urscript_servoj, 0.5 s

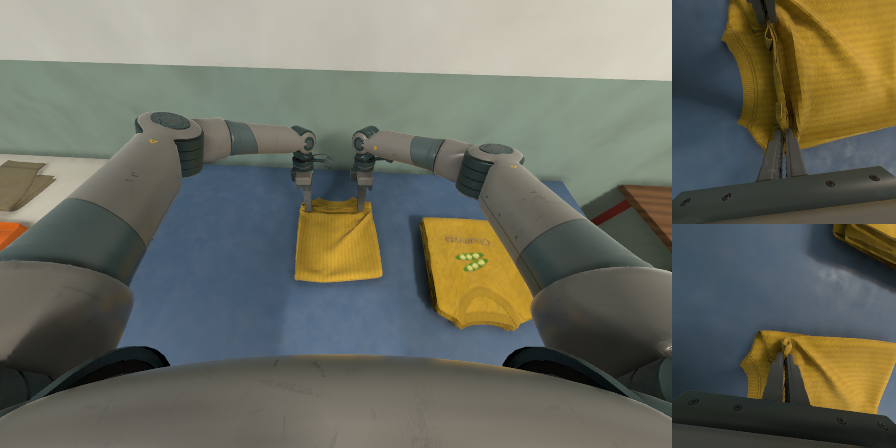R joints 72 15 -93 61 -92 83 -43, 659 -92 38, -22 0 -98, -98 -1 22, 5. L joints 82 14 -114 62 105 -72 -44, 658 104 38, -22 -1 -98, -98 -1 22, 6. Torso joints 800. Base. Head 0 56. Camera 129 0 713, 55 0 -83, 0 -100 0
servoj([1.2638, 0.2536, -1.6292, 1.0709, -1.6083, 1.4563, -0.7546]) # right
rq_move(246) # right
servoj([1.4253, 0.2441, -1.9817, 1.0900, 1.8313, -1.2503, -0.7692]) # left
rq_move(242) # left
set_torso([0.800])
set_base([0.000, 0.000, 0.0000])
set_head([0.0008, 0.9775])

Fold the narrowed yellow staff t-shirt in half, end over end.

servoj([1.2605, 0.2102, -1.6301, 0.9693, -1.5960, 1.4729, -0.8200]) # right
rq_move(255) # right
servoj([1.4043, 0.2140, -1.9682, 0.9985, 1.8507, -1.2825, -0.8282]) # left
rq_move(241) # left
set_base([0.000, 0.000, -0.0001])
set_head([0.0027, 0.9776])
